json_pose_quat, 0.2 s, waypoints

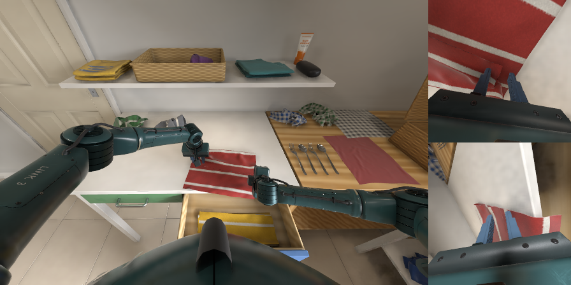R 497 -182 848, 74 -11 -67, -66 9 -75, 25. L 587 75 842, 21 -3 -98, 5 100 -2, 36. Base. Head 0 43. Camera 112 0 1403, 73 0 -68, 0 -100 0
{"right": {"position": [0.497, -0.182, 0.848], "rotation": [0.268, -0.598, 0.689, -0.309], "gripper": 0.025}, "left": {"position": [0.587, 0.075, 0.842], "rotation": [0.104, 0.023, 0.994, -0.013], "gripper": 0.036}, "base": [0.000, 0.000, 0.000], "head": [0.000, 0.750]}

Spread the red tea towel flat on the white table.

{"right": {"position": [0.461, -0.177, 0.849], "rotation": [0.284, -0.601, 0.676, -0.317], "gripper": 0.031}, "left": {"position": [0.586, 0.072, 0.843], "rotation": [0.106, 0.022, 0.994, -0.011], "gripper": 0.022}, "head": [0.002, 0.748]}
